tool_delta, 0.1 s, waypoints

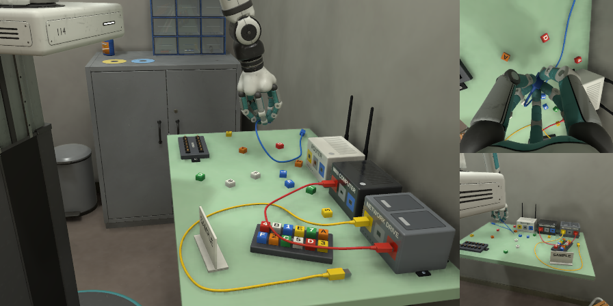R 101 350 1091, 25 96 12, 54 -3 -84, 14, tips 0 -14 145, 22 -8 146, 9 12 145, -9 13 145, -14 -5 145. Base. Camera 472, 0 39 92, 100 -1 0

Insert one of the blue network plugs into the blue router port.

R459571458492506521488t500507496i487505494m494492495r507489493l512505493 B500500500
